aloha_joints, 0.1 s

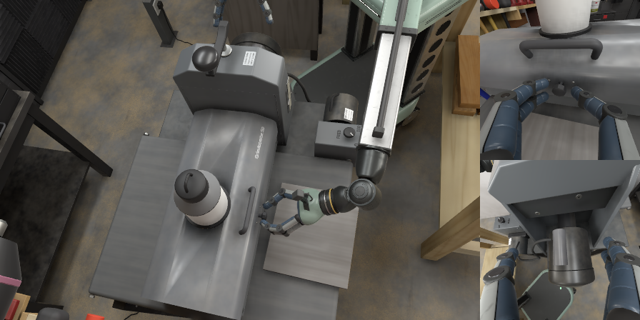R joints -16 111 4 22 -81 66, 517 58 1142, 36 49 -80, 70 -71 -12, 126, tips 0 -75 146, 12 74 147, -12 74 147. L joints 41 81 261 68 -70 -10, 752 495 979, 79 -47 -40, -56 -81 -15, 33, tips 0 25 145, 12 -25 147, -12 -25 147. Torso joints 673. Camera 827 771 1926, -9 -42 -90, -83 53 -17
[0.710, 1.415, 0.261, 1.188, -1.216, -0.178, 0.27, 0.000, 0.025, 0.145, 0.012, -0.025, 0.147, -0.012, -0.025, 0.147, -0.276, 1.943, 0.004, 0.388, -1.417, 1.156, 1.00, 0.000, -0.075, 0.146, 0.012, 0.074, 0.147, -0.012, 0.074, 0.147, 0.673]

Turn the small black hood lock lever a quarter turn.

[0.705, 1.413, 0.262, 1.189, -1.209, -0.179, 0.19, 0.000, 0.020, 0.145, 0.012, -0.020, 0.147, -0.012, -0.020, 0.147, -0.275, 1.943, 0.004, 0.388, -1.417, 1.156, 1.00, 0.000, -0.075, 0.146, 0.012, 0.074, 0.147, -0.012, 0.074, 0.147, 0.673]
